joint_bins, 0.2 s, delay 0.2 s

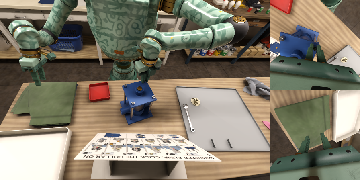R joints 22 35 -9 122 160 142 -134, 445 -315 172, 34 -2 -94, 91 25 33, 38. L joints 96 47 -102 128 114 -97 146, 355 175 191, -1 0 -100, -59 81 0, 12. Torso joints 388. Base. Camera 770 148 660, -59 -2 -81, -14 99 8

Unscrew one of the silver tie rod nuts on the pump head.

128 128 128 128 128 128 128 88 128 128 128 128 128 128 128 63 128 128 128 128
